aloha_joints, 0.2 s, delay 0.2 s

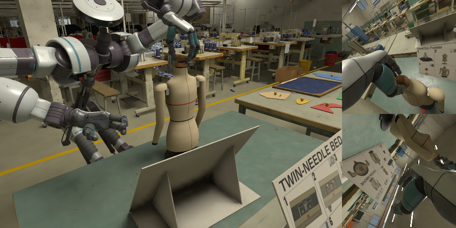R joints 69 104 -67 142 -55 -43 44, 601 -422 264, 91 -42 3, 42 91 0, 71, tips 22 12 153, 30 103 154, 6 103 154. L joints 153 24 -90 109 84 -99 100, 660 -56 456, -1 -2 -100, -96 -29 1, 38, tips 22 -29 153, 29 -87 155, 6 -87 154. Torso joints 334. Base. Camera 1141 -866 593, -52 77 -38, 84 54 -3
[2.673, 0.417, -1.566, 1.904, 1.461, -1.725, 1.737, 0.32, 0.022, -0.029, 0.153, 0.029, -0.087, 0.155, 0.006, -0.087, 0.154, 1.210, 1.807, -1.175, 2.475, -0.963, -0.750, 0.761, 0.59, 0.022, 0.012, 0.153, 0.030, 0.103, 0.154, 0.006, 0.103, 0.154, 0.334, 0.000, 0.000, 0.000]

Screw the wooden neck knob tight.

[2.765, 0.253, -1.697, 1.739, 1.676, -1.964, 2.286, 0.32, 0.022, -0.029, 0.153, 0.030, -0.088, 0.155, 0.006, -0.087, 0.154, 1.212, 1.810, -1.174, 2.477, -0.963, -0.748, 0.763, 0.59, 0.022, 0.012, 0.153, 0.030, 0.104, 0.154, 0.006, 0.103, 0.154, 0.334, 0.000, 0.000, 0.000]
